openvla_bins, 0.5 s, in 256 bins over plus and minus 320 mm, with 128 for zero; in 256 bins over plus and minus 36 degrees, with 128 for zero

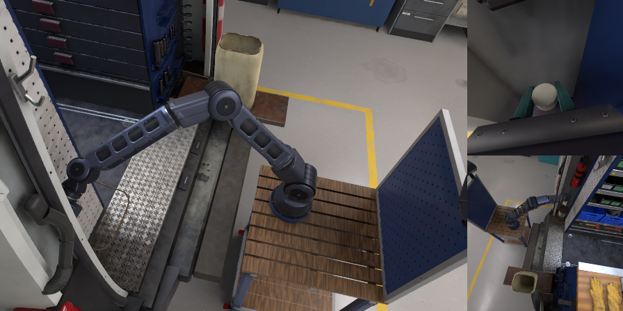R -594 242 1055, -49 86 -11, -85 -46 25, 39. Camera 2241, 9 -60 -80

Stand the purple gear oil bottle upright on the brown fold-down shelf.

151 95 156 126 136 139 66
